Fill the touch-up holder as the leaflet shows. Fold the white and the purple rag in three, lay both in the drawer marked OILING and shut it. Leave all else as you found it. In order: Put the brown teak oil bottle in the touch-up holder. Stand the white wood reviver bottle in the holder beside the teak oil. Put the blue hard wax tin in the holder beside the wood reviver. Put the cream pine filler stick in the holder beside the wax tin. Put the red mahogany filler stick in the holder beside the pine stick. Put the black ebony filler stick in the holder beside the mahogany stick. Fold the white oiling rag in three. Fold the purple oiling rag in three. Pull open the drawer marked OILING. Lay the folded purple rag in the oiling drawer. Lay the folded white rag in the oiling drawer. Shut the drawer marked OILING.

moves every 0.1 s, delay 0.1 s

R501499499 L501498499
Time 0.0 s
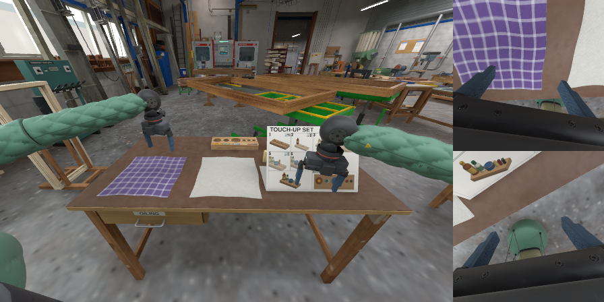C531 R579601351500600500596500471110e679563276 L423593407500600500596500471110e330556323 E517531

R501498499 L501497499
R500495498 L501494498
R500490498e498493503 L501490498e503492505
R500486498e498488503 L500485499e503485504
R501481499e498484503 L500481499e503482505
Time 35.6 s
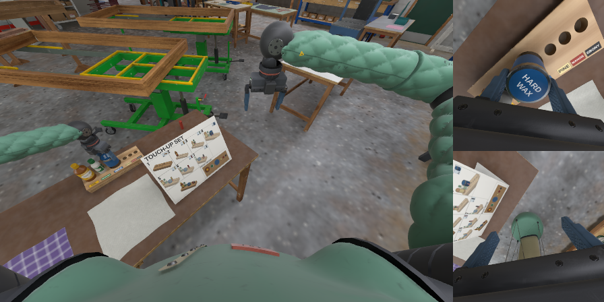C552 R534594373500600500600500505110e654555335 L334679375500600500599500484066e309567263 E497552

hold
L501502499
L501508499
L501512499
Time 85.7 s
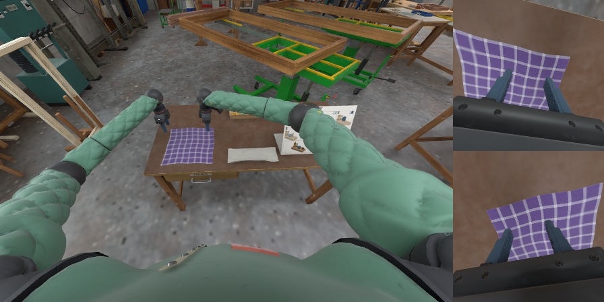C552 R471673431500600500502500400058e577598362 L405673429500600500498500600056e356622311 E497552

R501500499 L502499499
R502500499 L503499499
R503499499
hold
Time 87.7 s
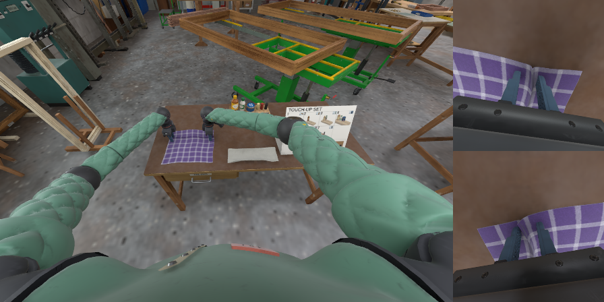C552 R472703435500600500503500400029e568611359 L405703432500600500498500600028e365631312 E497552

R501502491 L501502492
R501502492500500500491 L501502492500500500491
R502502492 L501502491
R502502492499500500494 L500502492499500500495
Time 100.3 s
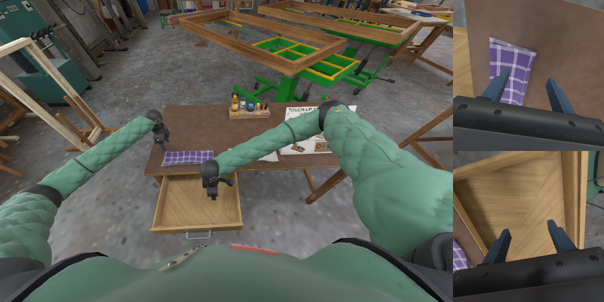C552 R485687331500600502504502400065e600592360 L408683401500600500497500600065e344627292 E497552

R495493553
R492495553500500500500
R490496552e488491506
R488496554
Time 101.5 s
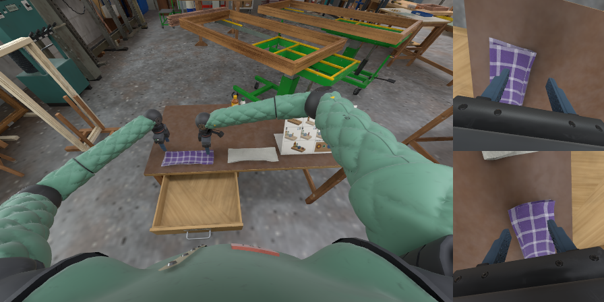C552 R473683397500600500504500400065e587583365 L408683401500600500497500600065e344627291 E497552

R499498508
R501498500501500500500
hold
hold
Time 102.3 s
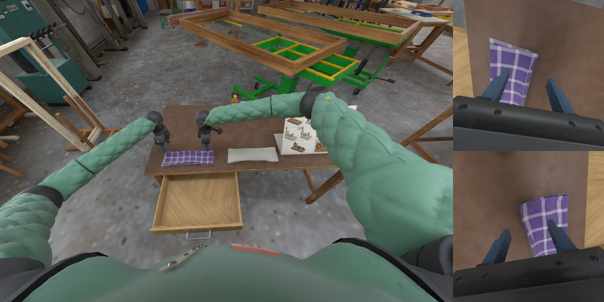C552 R471685402500600499503499400065e584585366 L408685400500600499497501600065e345628291 E497552

R502531495496500500500 L503530493496499500500
R501524497498500500500 L502523496
R501517498 L501517497
R501513498500500500491 L501513497500500501490
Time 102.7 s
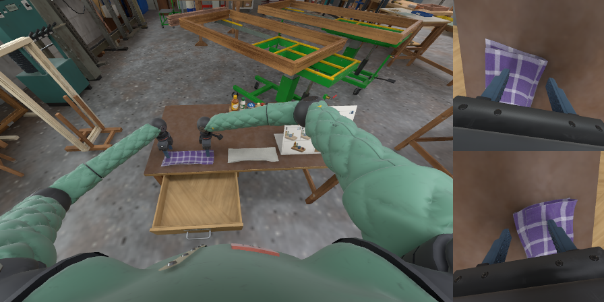C552 R471699400500600492503492400065e581593364 L409699397501600492496508600065e348633290 E497552

R501506496 L501506496
R501501495500500500482 L501501495500500500481e503500505
R501500493 L501500494
R501500493500499500490 L501500493500500500490
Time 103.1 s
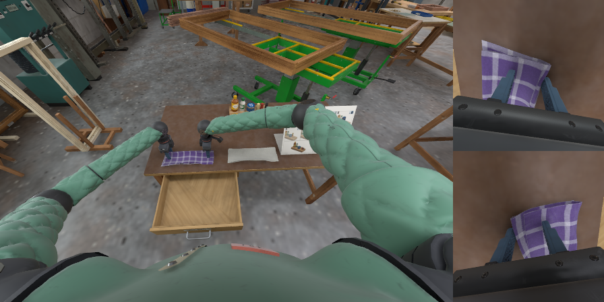C552 R471703400500600492503492400047e580595364 L409703397500600493496507600046e348634290 E497552

R501500492 L501500492
R501500492499500500490 L501499492499500500490
R501500492 L501499493
R501500494500500500490 L501499494500500500490
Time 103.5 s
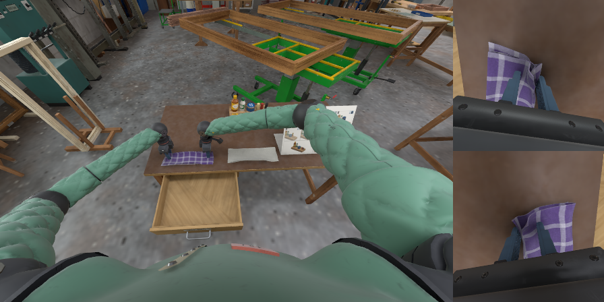C552 R471703397500600492504492400028e581595364 L409703394500600493496507600027e347633288 E497552

R501500494 L501499494500500500490
R501500494500500500491 L501500493500500500491
R502500493 L501500493
R502500493500500500494 L501501493
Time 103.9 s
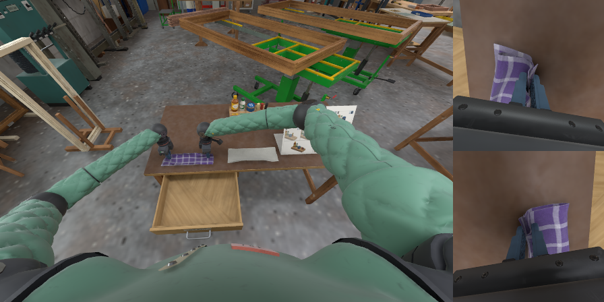C552 R471703395501600492504492400012e581595364 L409702392500600492496508600008e346633287 E497552

R502500493500500500494 L501500493
R502500494500500500495 L501500493
R502500496500500500495
R502500498500500500495
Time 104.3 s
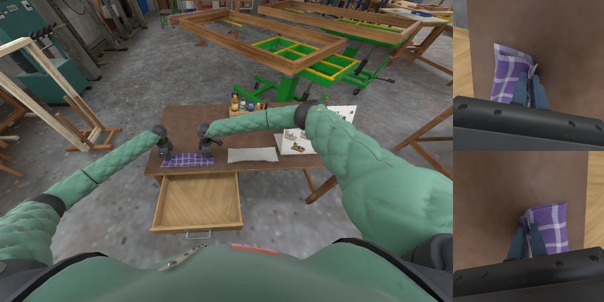C552 R471703393501600492504492400011e582595364 L410702390500600492496508600008e345633286 E497552

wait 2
R502497499
R502494499
R502492499
R501491499
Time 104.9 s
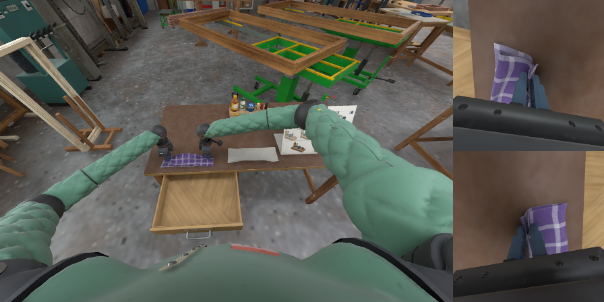C552 R471702392501600492504492400011e582595363 L410702390500600492496508600008e345633285 E497552

hold
hold
hold
R501495499 L500497498
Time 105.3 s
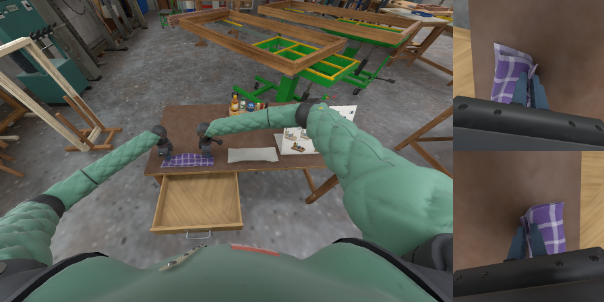C552 R471700392501600492504492400011e583594364 L410702390500600492496508600008e345633285 E497552

R501492499 L500493498
R501487499 L500487499
R501483499501500500500 L501480499501500500495
R501473499503500501500 L501469499503500501500
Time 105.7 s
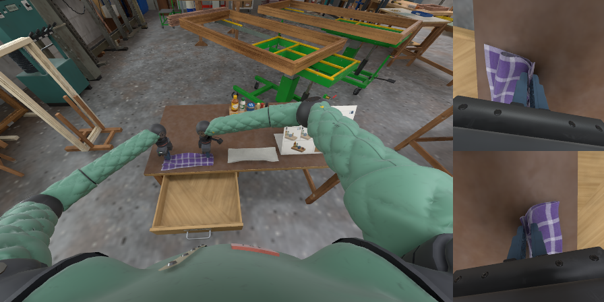C552 R472698392501600492504492400011e583592364 L410700389501600492496508600007e345632285 E497552

R501465499504500501500 L501461499504500501500
R501460499504500500500 L501456500504500500500e493486506
R502461498503500500500 L501457499503500500500
R501467499503500500500e500482504 L501463499503500500500
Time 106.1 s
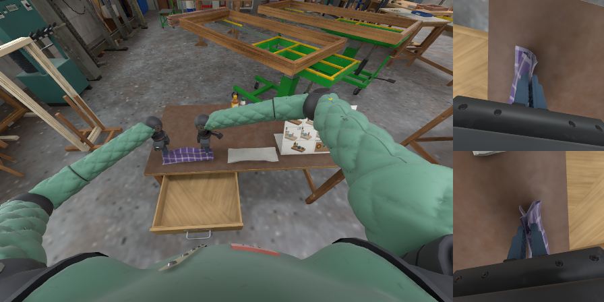C552 R472685392500600497504497400011e587585365 L410686389500600497496503600004e341628284 E497552

R501474499502500500500 L501471499
R500484499 L500482500501500500500
hold
hold
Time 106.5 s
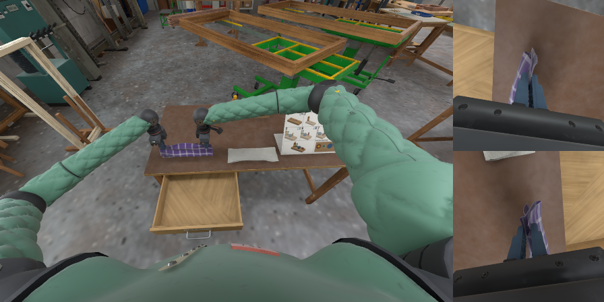C552 R472674392500600500504500400011e589578367 L409674390500600500496500600004e338624285 E497552

R501498499
hold
R501498499501500500500
R502499496 L503498495
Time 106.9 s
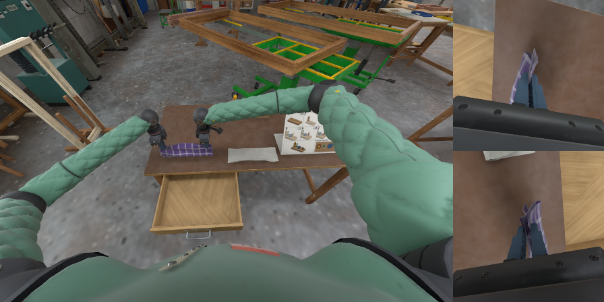C552 R472674392500600500504500400011e589578366 L410674389500600500496500600004e338624285 E497552

R506500488 L506499487
R511501476 L511501476
R517502463 L517502463
R521503453 L521503453
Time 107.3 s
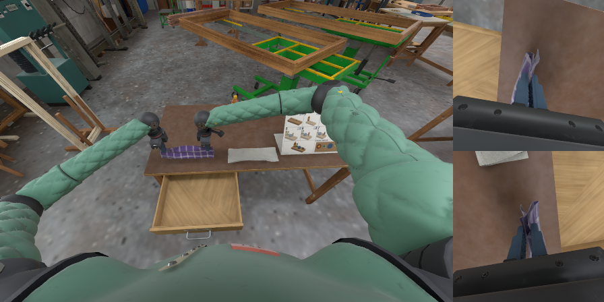C552 R474675388500600500504500400011e592578365 L412675385500600500496500600004e337624282 E497552

R522504448 L522504449e494503481
R522505448 L522504449500499500500e494503482
R522506449e516506494 L522505449e496504483
R521509449 L522508449e497506482
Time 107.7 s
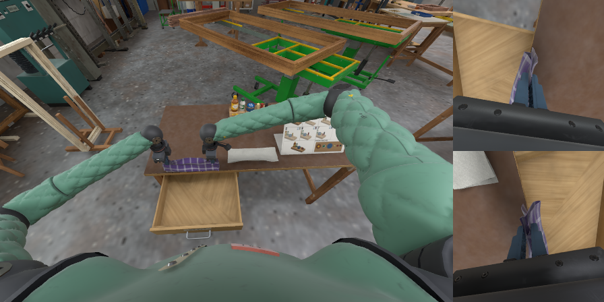C552 R482677368500600501504501400011e601580363 L420677365500600501496499600004e333625273 E497552

R519511450 L520511450e498506482
R518517449499499500500 L518516450e498506480
R514523453 L514522453
R511530455 L511530455
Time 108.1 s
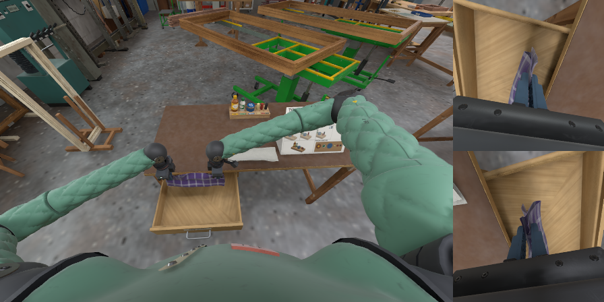C552 R490683345500600500505500400011e607584360 L429683342500600500495500600004e331626264 E497552

R506536460 L507536460
R504541464 L504541464
R502542473e491530493 L502542472
R502541482 L501541481
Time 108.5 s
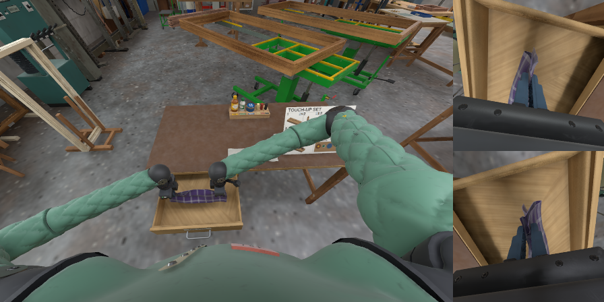C552 R492699330500600500505500400011e607597357 L431699327500600500495500600004e330629254 E497552

R501536495 L501536495e507511498
R501534506 L501533506e510512505
R500527515 L501526516
R500524519 L500523519
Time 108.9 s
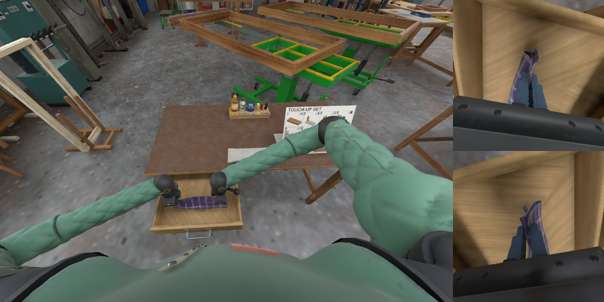C552 R492714329500600500505500400011e604606355 L431714326500600500496500600004e332633251 E497552

R500522521 L499522521
R500521520 L500521520
R500521520 L500521520
R499521519e490505501 L500521519
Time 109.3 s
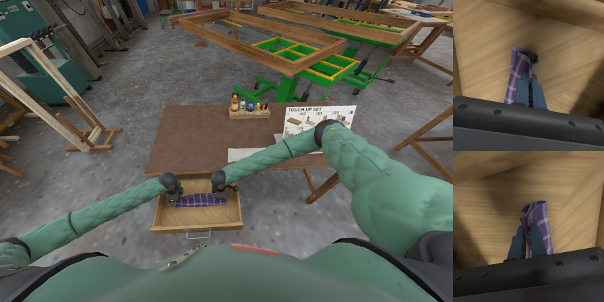C552 R492723337500600500505500400011e602609353 L430723334500600500495500600004e337639254 E497552

R499519518 L499519518
R500514516501500500520 L500514516501500500526
R501507513 L500506513
R500498511 L500498511
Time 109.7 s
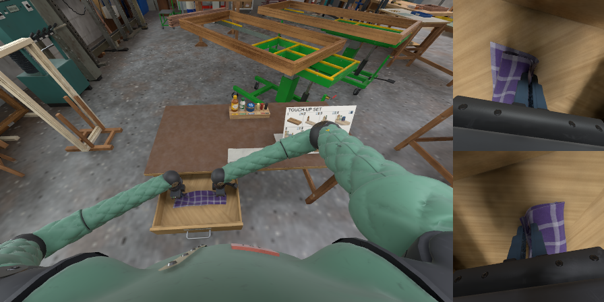C552 R492731344500600500505500400011e599612353 L430731341500600500495500600004e342643257 E497552

R500490509 L501490510e502499512
R501482507 L501482507
R501472504 L500471503
R501463500 L501463500
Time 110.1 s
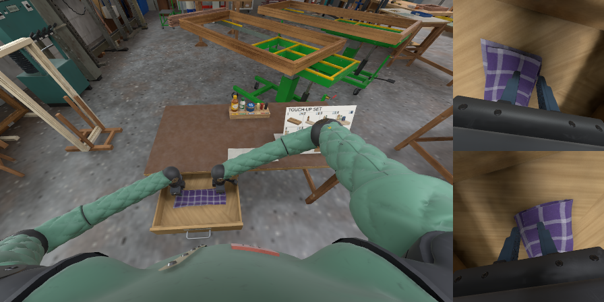C552 R491727349500600500505500400031e600609354 L430727346500600500495500600030e342642260 E497552

R501456497e506476508 L501455498
R500451497e506472509 L501450497
R501447497e507471508 L500446497
R503445499500500500535e510470507 L502445499499500500535
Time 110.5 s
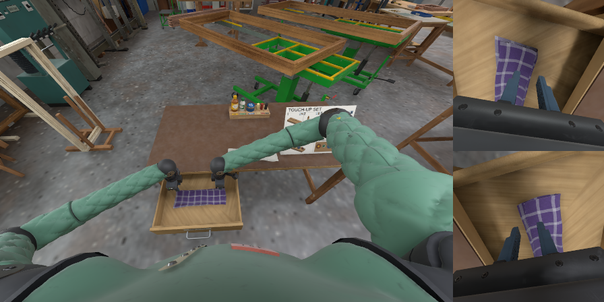C552 R491709348500600501505501400031e603599357 L430709345500600501495499600030e337637261 E497552

R509445503e514467505 L509445503
R517453509499500499500 L519452510
R530466519499501498500 L531467521
R540482527 L541483529e534521543
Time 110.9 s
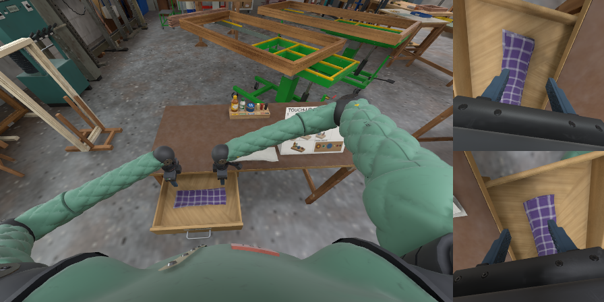C552 R496688351501600500505500400066e611586359 L435688348500600500495500600065e336633267 E497552

R546492532500500498500 L545492533e540523546
R547496533500500497500 L546496533500501501500e542521544
R546497532 L546497533e545519542
R546497532501501498500 L545497532e546515541
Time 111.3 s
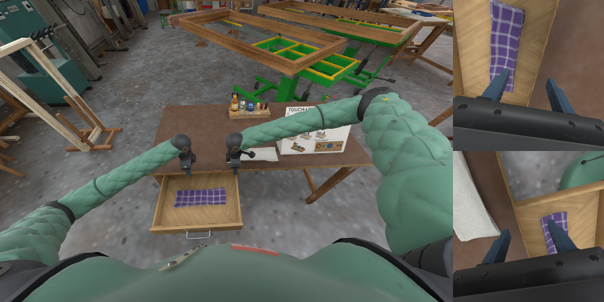C552 R514685364504600500504500400066e624577353 L452685362500600500496500600065e350641283 E497552

R546497532501501498500 L545497532e546513540
R547497532500500497500 L546497533e547510540
R546497532500500497500 L546497533501501500500
R545497532 L545497533
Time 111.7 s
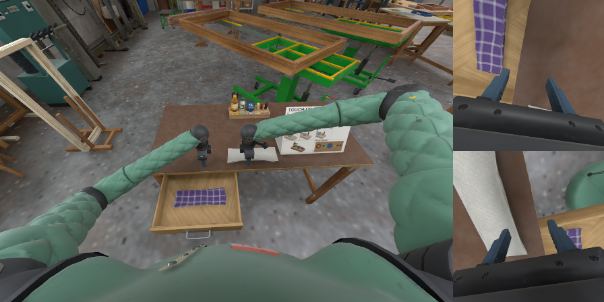C552 R533684378507600500504500400066e636572347 L471684375499600499496501600065e369647299 E497552

R546497532500501497500e517492489 L545497534
R546497532e512492492 L544497533
R545496533501500497500 L545497533
R544496532501500497500 L543497532e548493532
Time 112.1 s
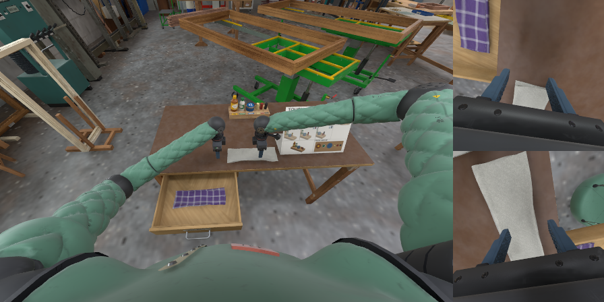C552 R549684390509600500503500400066e644568341 L487684388499600500497500600065e387648313 E497552

R544496532 L544497533501501499500e549490532
R541497529500501498500 L540497531e547489528
R532497523501501498500 L532498523e539492522
R522496516 L522497516
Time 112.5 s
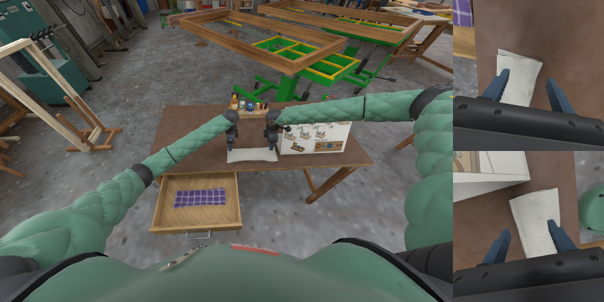C552 R569683404512599500502500400066e649565337 L507684403500600500498500600065e405645324 E497552

R510497507 L509497507
R502497501500500499500
R498498498
L499499499
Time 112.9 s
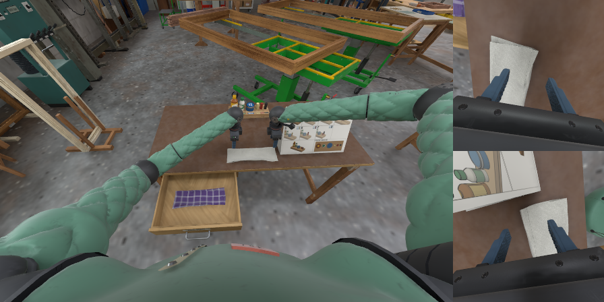C552 R573683407514599500502500400066e650564336 L510683406500600500498500600065e411643328 E497552

hold
hold
R499499499 L499499499
R498499499 L498499499
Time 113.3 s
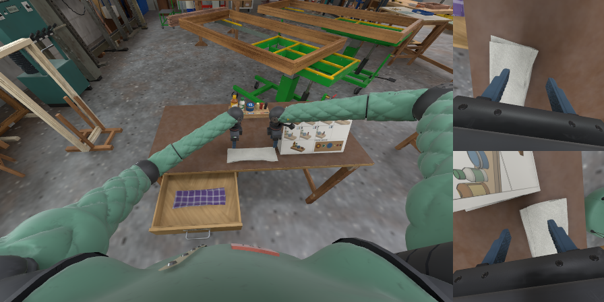C552 R573683407514599500502500400066e650564336 L511683406500600500498500600065e412644328 E497552

hold
R498498499 L498499499
hold
hold
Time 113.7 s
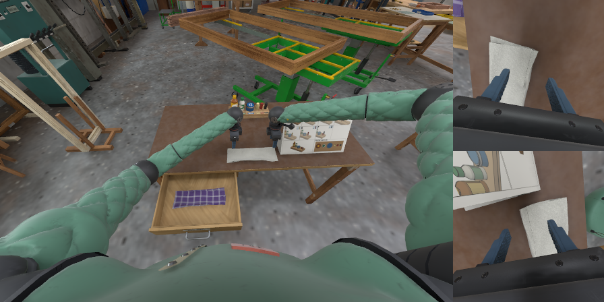C552 R573683407514599501502500400066e650564336 L510683406500600500498500600065e411644328 E497552

R499504499499500500500 L500504498499500500500
R498513498498500500500 L500513496497500500500
R497524497496499500500 L500524493496499500500
R496531496495499500500 L499531492495499500500
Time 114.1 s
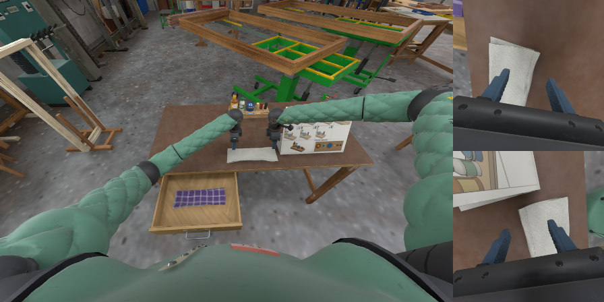C552 R572687407514599499502498400066e648566337 L511687405500600498498502600065e412644327 E497552

R496531496495500499500 L499531493495499500500
R497525498e482517511 L499525496e510503499
R498519498499500500500e485514509 L499519497
R499514498500500500490 L499514498500500500491
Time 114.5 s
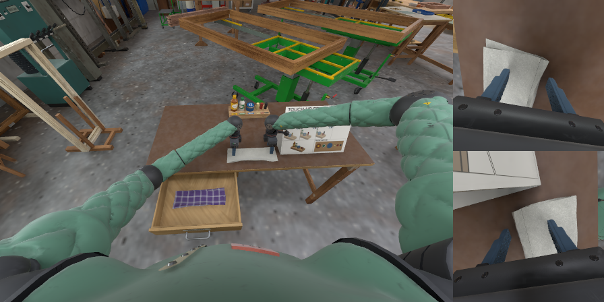C552 R571698406514599493502493400066e643573340 L511699403500600492497508600065e415648324 E497552

R499508496 L499508496
R500502495500500500482 L500503495500500500488
R500501493 L500502493
R500501492499499500490 L500501492499500500490
